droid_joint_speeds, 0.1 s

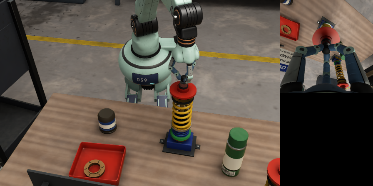R joints -22 18 68 -4 84 -58, 487 187 379, 0 0 -100, 18 98 0, 13, tips 0 -15 143, 12 7 143, -12 8 142. Torso joints 166. Base. Camera 1410 129 1097, -75 -9 -65, -8 100 -4

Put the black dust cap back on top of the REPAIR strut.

[0.00, 0.02, 0.05, 0.00, -0.06, 0.00, 0.70, 0.000, 0.000, 0.000, 0.000, 0.000, 0.000, 0.000, 0.000, 0.000, -0.001, 0.000, 0.000, 0.00]
